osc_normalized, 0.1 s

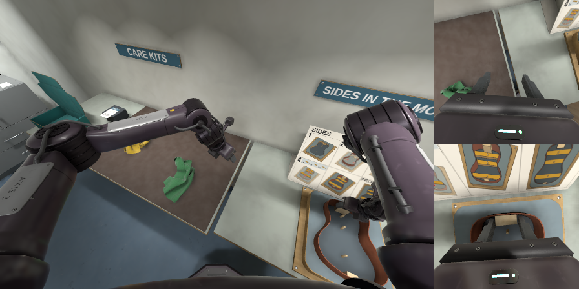R 370 -566 888, 35 -18 -92, -46 -89 0, 51. L 547 -56 1053, 30 -32 -90, -73 -68 0, 70. Base. Camera 136 -5 1561, 68 -2 -73, -3 -100 0

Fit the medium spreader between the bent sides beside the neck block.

[0.000, 0.000, 0.066, 0.000, 0.000, 0.000, -0.05, 0.000, 0.000, 0.000, 0.000, 0.000, 0.000, -0.27, 0.000, 0.000, 0.000]
